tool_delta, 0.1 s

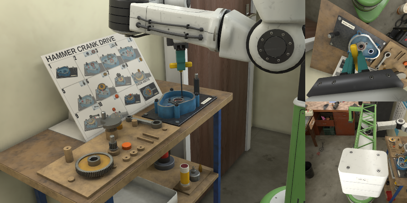R 75 357 1168, 0 100 0, 2 0 -100, 15. Base. Camera 1376, -3 38 92, 100 7 0

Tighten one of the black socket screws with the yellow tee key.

R500500500500500448485 B500500500
